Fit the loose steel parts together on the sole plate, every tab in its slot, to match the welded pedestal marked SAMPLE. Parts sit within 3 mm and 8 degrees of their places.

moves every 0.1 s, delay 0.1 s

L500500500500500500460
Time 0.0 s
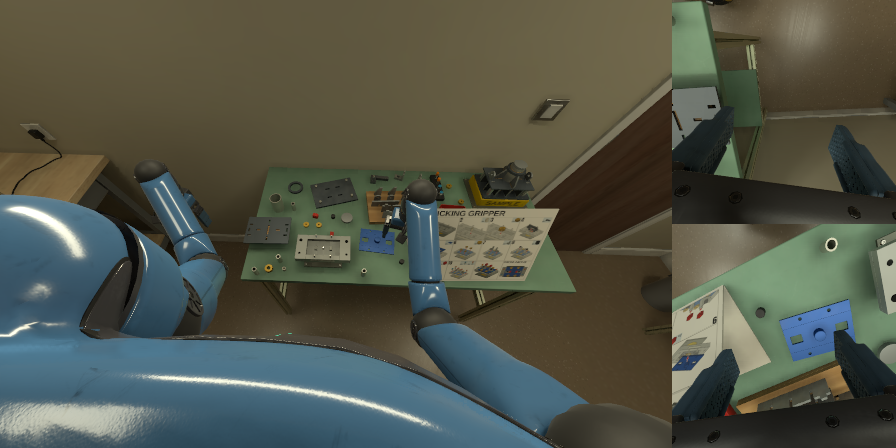C558 R552676344500600500404500527094e553643268 L375676361500600500404500527094e420636298

R504501496500501500500 L506502500500501500460
R511504489501503500500 L514506500499503499460
R522507479501506500500 L527511501499506499500
R533510471501508500500 L539515503498508499500
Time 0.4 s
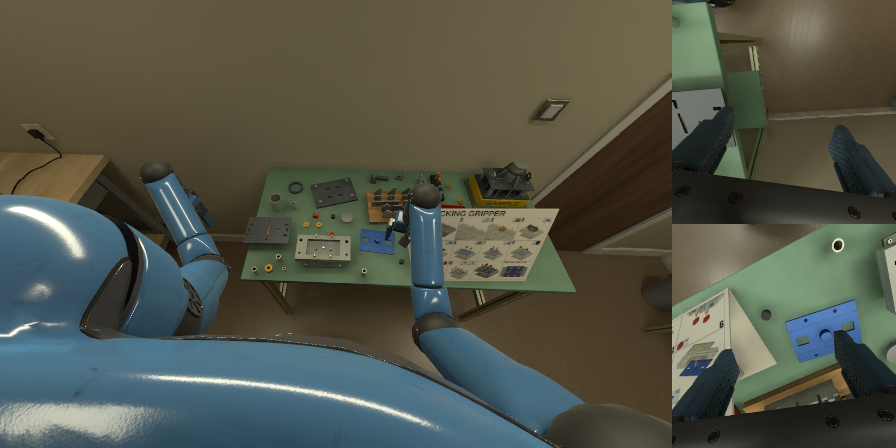C558 R557678339500600501405500532094e555645262 L382679362501600499405501531081e424638297

R540513465500511500500 L549516504498511499462
R543513462500513500500 L554515504499513499500
R543513463500514500500 L555514503499513499500
R543513463499515500500 L555513502499513499500
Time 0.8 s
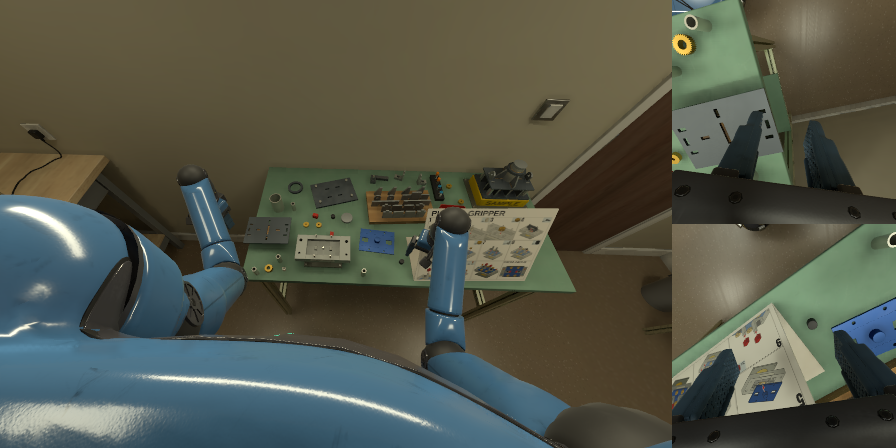C558 R575683323500600502413499549094e558650248 L404686364501600496412503548043e434643294

R539512467499514500500 L555511501499514499500
R533510472499512499500 L556510500499515499500
R525508478499510499500 L556509498500515500500
R517505485499507500500 L556507496500515500500
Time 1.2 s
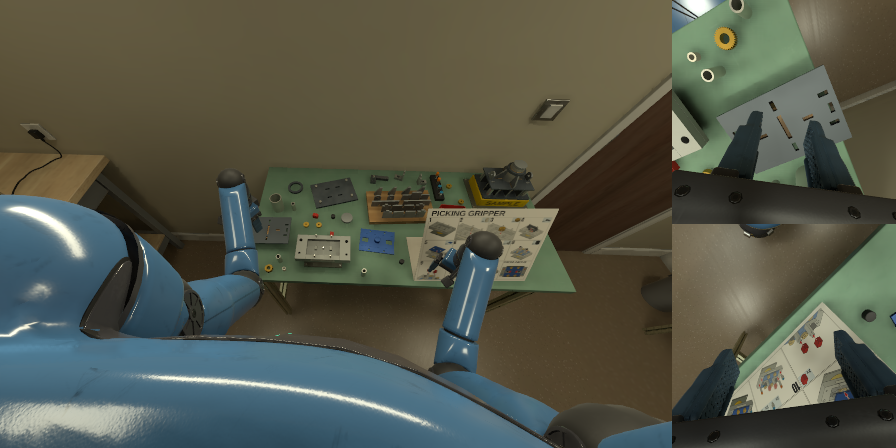C558 R589688311500600501422499563094e559651241 L426690364501600495423504564043e441645291

R509503492499504500500 L555506494500515499500
R503501497 L555505492500516499500
L555504491500516499500
L554503489501516499500
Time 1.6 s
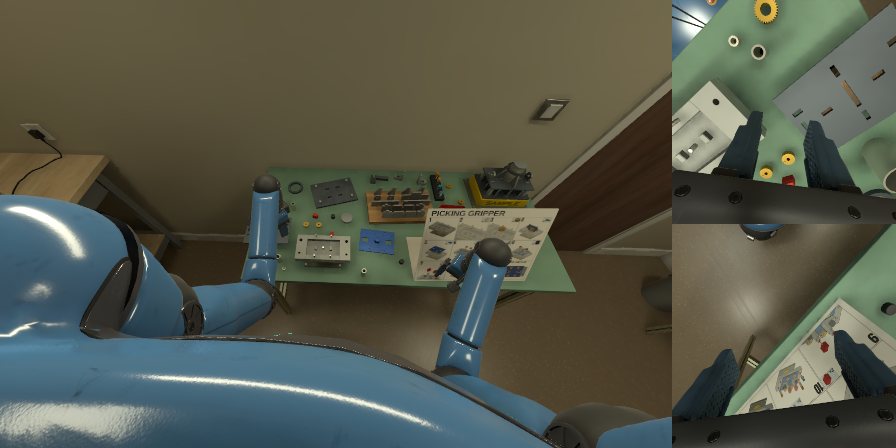C558 R592689308500600500426500567094e559651239 L454693360499600495443504582043e451648284

L554502486501516499500
L553501484501517499500
L553501483501517499500
L552501481501517499500
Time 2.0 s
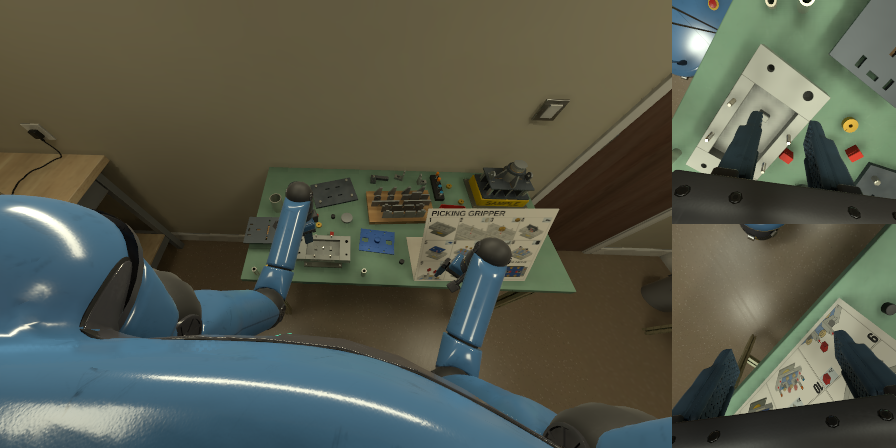C558 R592689308500600500426500567094e559651239 L474693354499600497463503593043e455649281

R500500500 L551501479500517499500
L551501477500517499500
L550501475501517499500
L549501474501516499500
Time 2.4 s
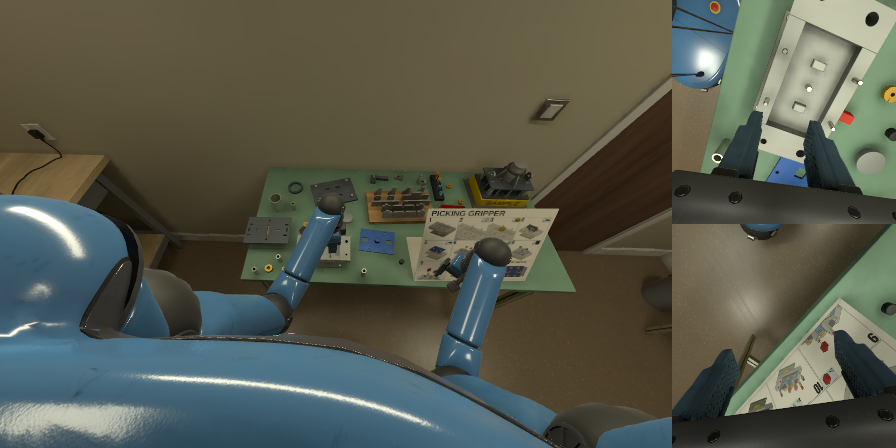C558 R592689308500600500426500567094e559651239 L497694344498600498489502599043e460649277

L548503473501516499500
L547505473501516498500
L540510476500514498500
L531516481500511499500
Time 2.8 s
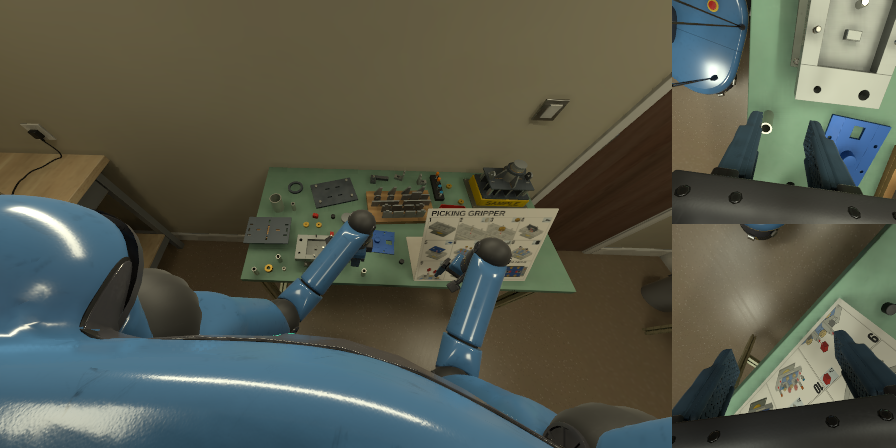C558 R592689308500600500426500567094e559651239 L518696333499600500513500599043e465649274

L520519488500507499500
L508517496
L501511500
L499505500
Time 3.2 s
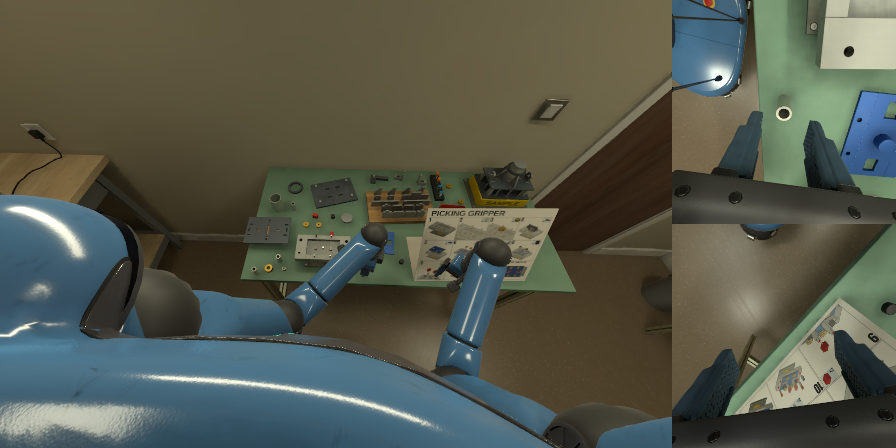C558 R592689308500600500426500567094e559651239 L525704328500600500521500598043e467649273

L500501500500500500500
hold
hold
hold
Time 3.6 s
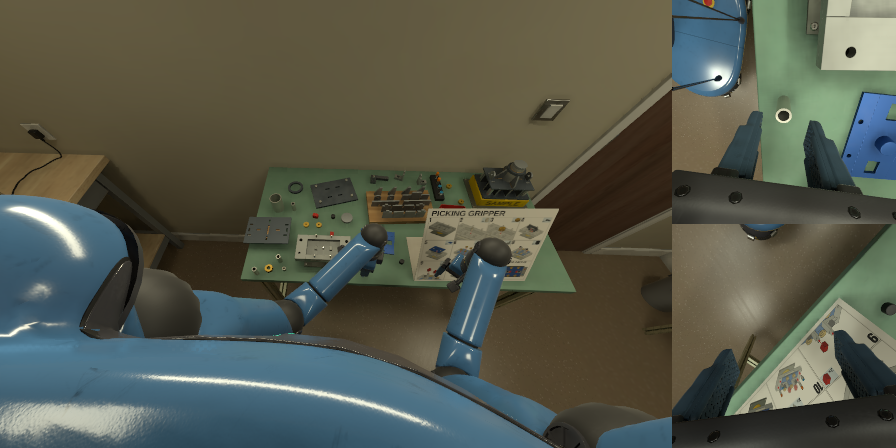C558 R592689308500600500426500567094e559651239 L525704328500600500521500598043e467649273

L499507500
L498515499
L499522499
L500524500
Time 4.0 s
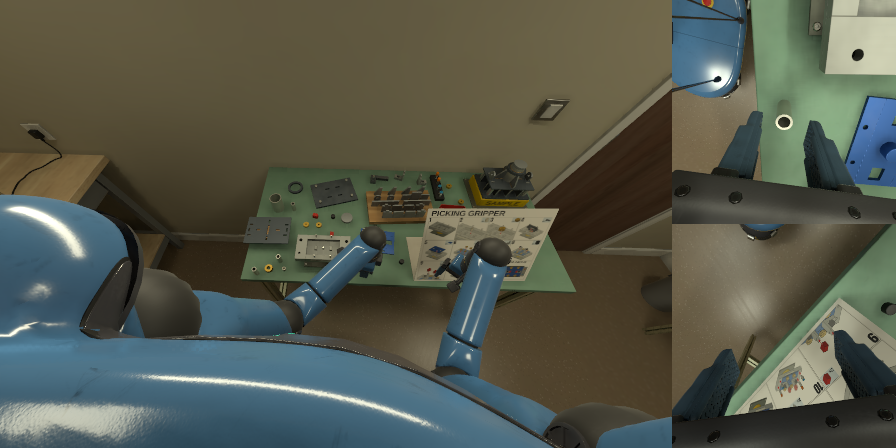C558 R592689308500600500426500567094e559651239 L525710328500600500521500598043e467649273

L500519500
L500513500
L500507500
hold
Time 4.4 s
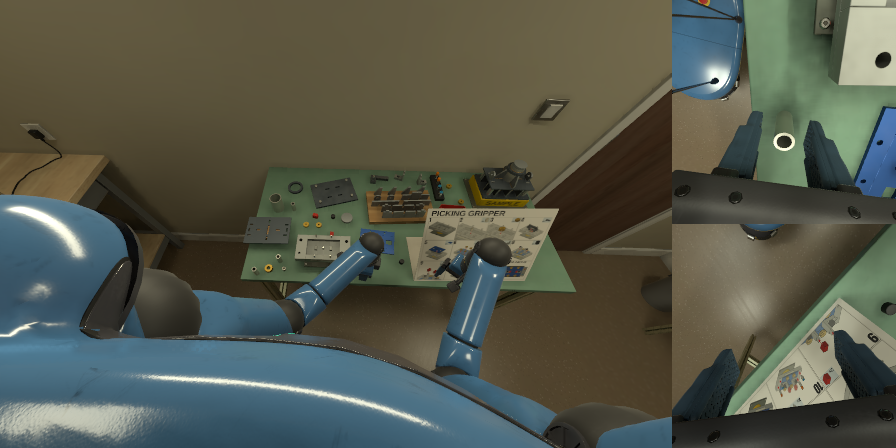C558 R592689308500600500426500567094e559651239 L525717328500600500521500598043e467649273

hold
L500499500500500500466
hold
hold
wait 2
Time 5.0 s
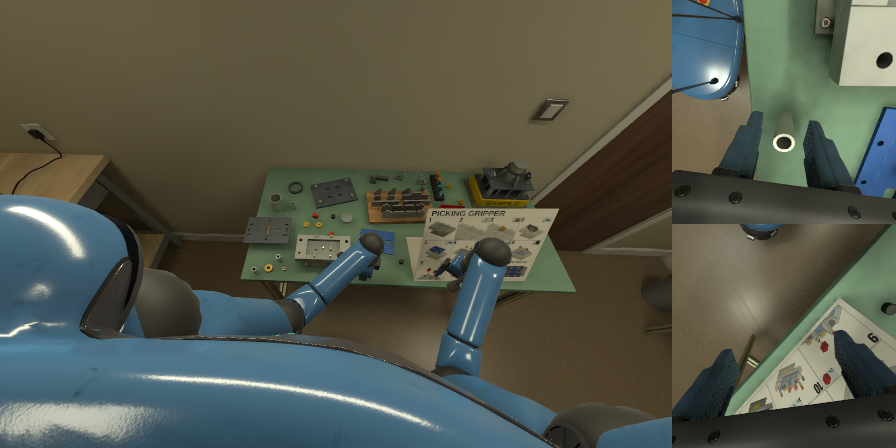C558 R592689308500600500426500567094e559651239 L525717328500600500521500598028e467649274

hold
hold
hold
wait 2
R501492502503500499500 L500491500
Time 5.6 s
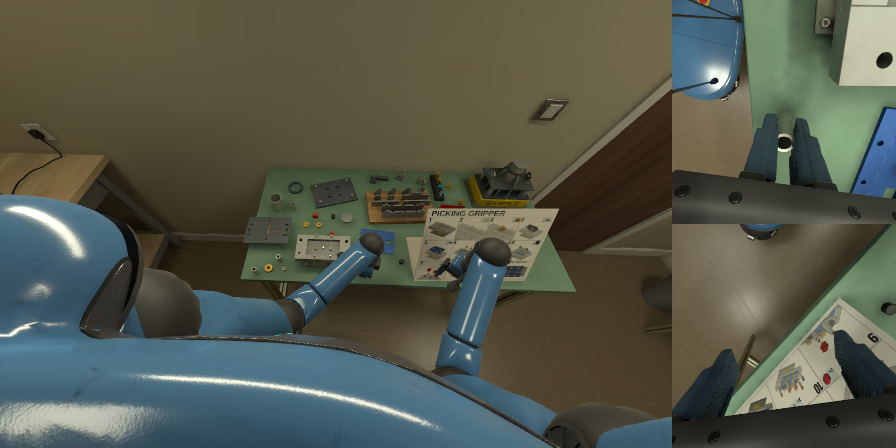C558 R592689308500600500426500567094e559651239 L525717328500600500521500598017e467649274

R503482505506500497500 L500481500
R505470508509500495500 L499472499
R506460511512500494500 L498467499
R506453514514500494500 L490470500500497500500
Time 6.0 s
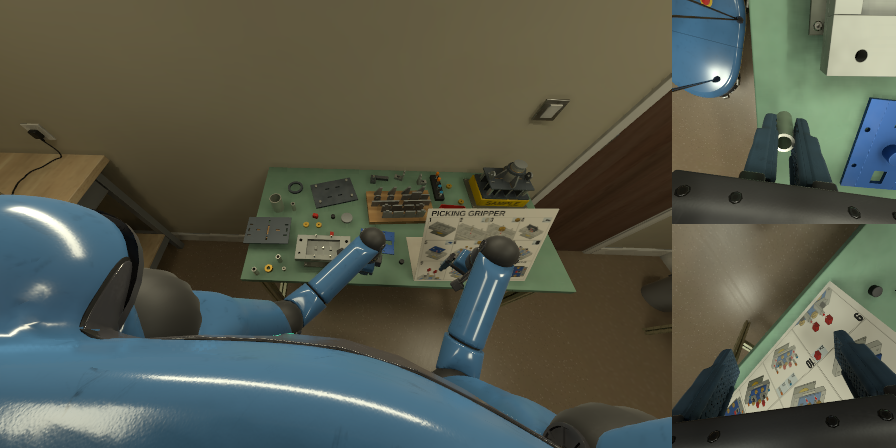C558 R594679311505599511426497567094e559651238 L525707328500600500521500598017e467649273

R507450515515500493500 L480475502500494500500
R507449515515500493500 L469477502500491500500
R506448516515500493500 L462477502500488500500
R506448516515500492500 L464480502500488501500
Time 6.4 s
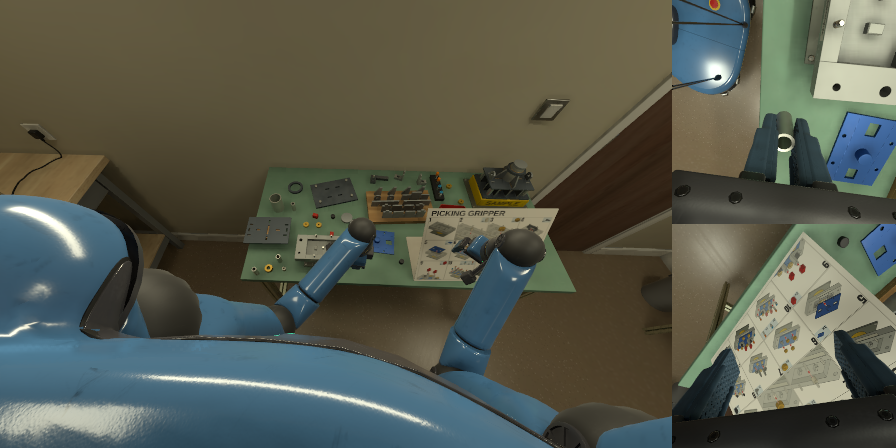C558 R597657318515593533425489565094e560651241 L514696329501600500511499599017e462650271

R506451514515500493500 L471483501499490501500
R506458512513500494500 L479488500499493501500
R506466511510500495500 L487493500500495500500
R505476508507500497500 L494497500
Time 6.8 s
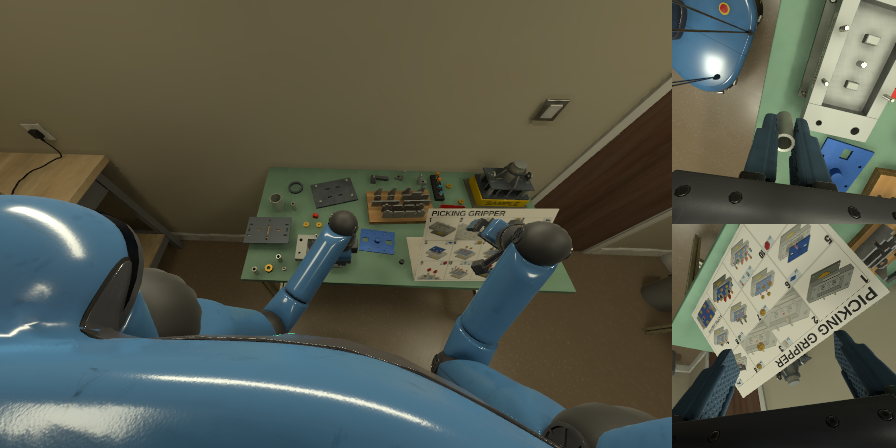C558 R600637324524583551424484562094e563650247 L503689329500600500497500600017e458651267

R503484505505500498500 L498499500
R501492502
hold
R500499500
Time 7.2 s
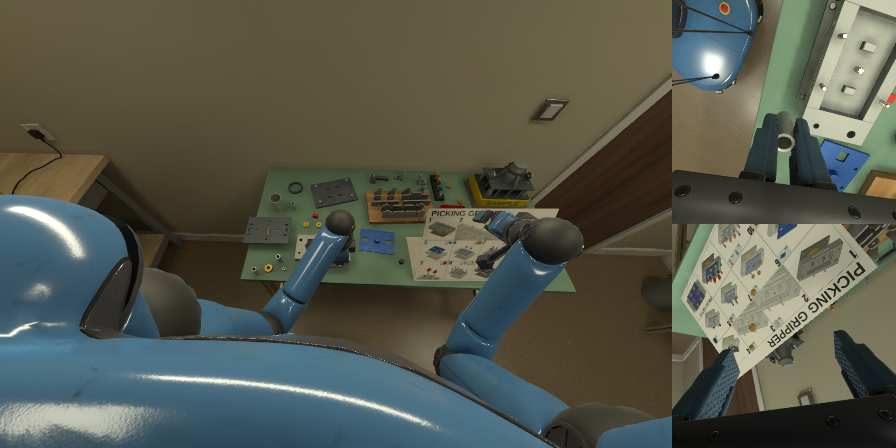C558 R600631326526579556423482561094e564649250 L502689329500600500496500600017e457651267

hold
hold
R500497500e500497500 L500496500e500497500
R500493500e500493500 L500492500e500493500
R500492500e500492499 L500492500e500492500
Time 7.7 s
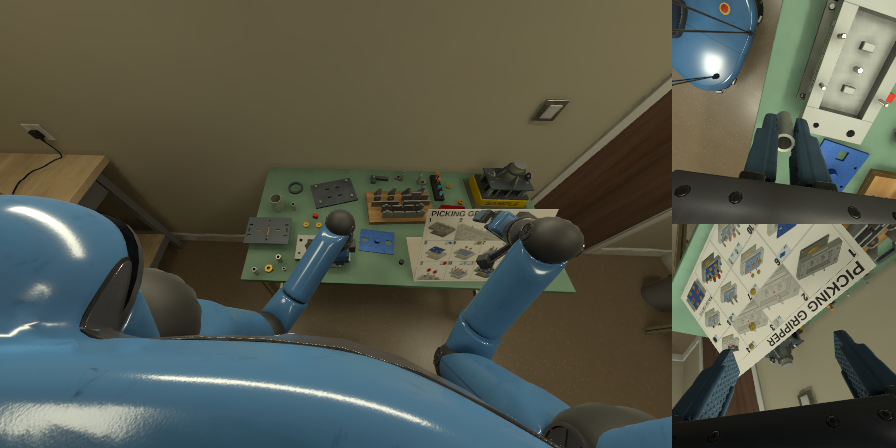C558 R600631326526579556423482561094e564649250 L502688329500600500496500600017e457652267

hold
hold
hold
hold
hold
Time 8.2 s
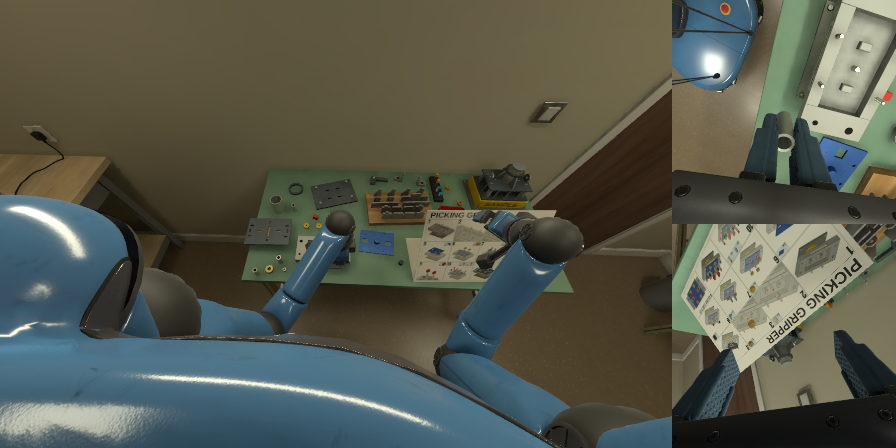C558 R601631326526579556423482561094e564649250 L502689329500600500496500600017e457651267

B503498501
B507495503
B511491505
B515488507
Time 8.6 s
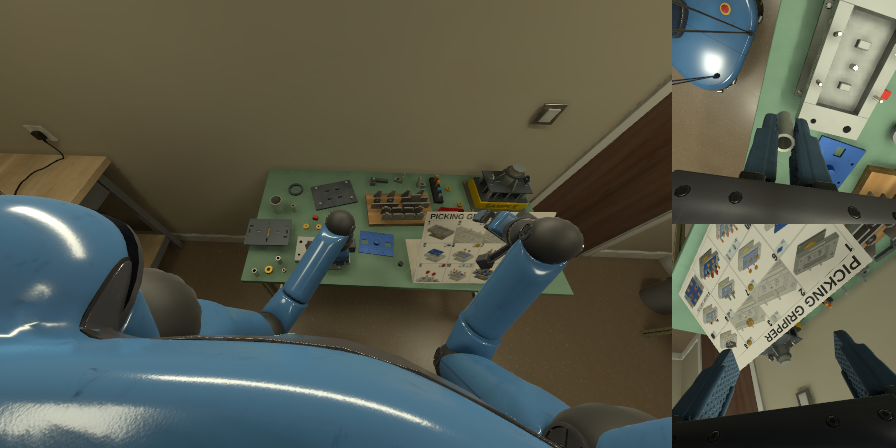C558 R601630326527579556423482561094e565649250 L502689330501600500496500600017e457651267

B520486509
B524483510
B526480511
B529478513
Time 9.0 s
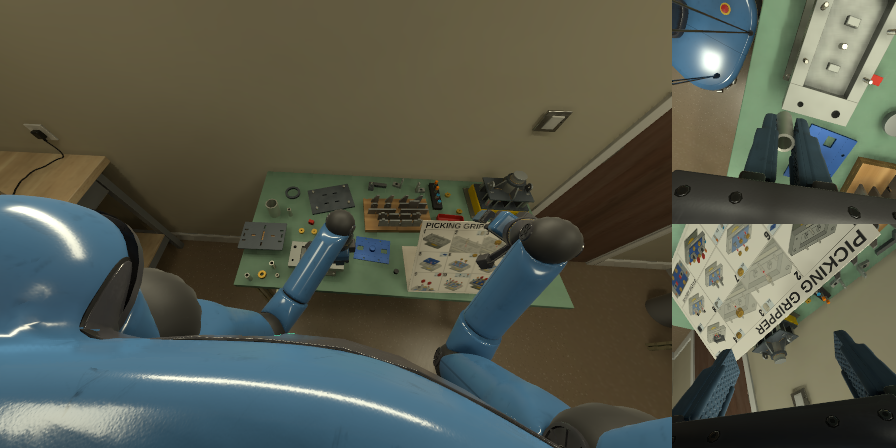C558 R601631326526579556423482561094e565649250 L502689329500600500496500600017e457651267

B532477514
B535475515
B536473516
B538472517
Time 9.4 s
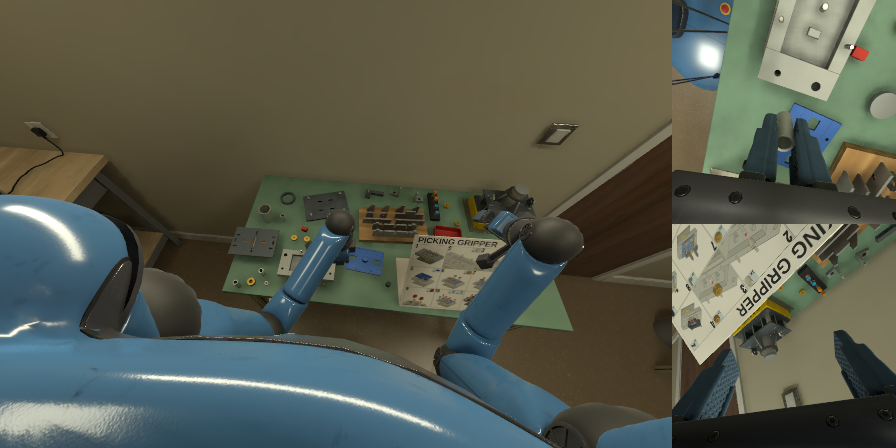C558 R601631326526579556423482561094e565649250 L502689330500600500496500600017e457651267

B538472516
B539472516
B538472517
B538472517
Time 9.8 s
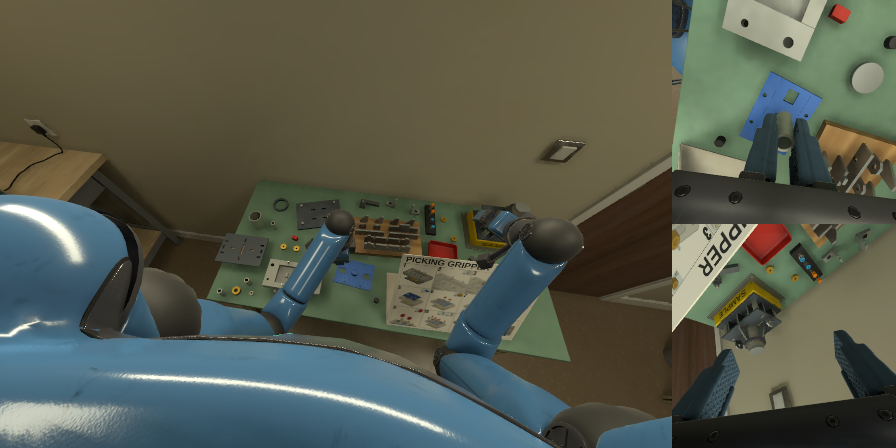C558 R600631326526579556423482561094e562649248 L502689329500600500496500600017e455651265

B537473516
B535475515
B533476515
B531477514
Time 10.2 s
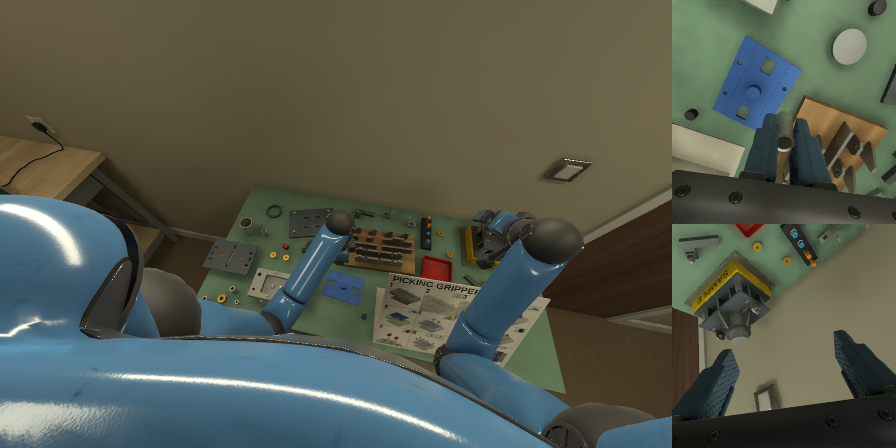C558 R600631326526579556423482561094e562649248 L502689329500600500496500600017e455651265

B528480512
B524482510
B520484509
B516487508
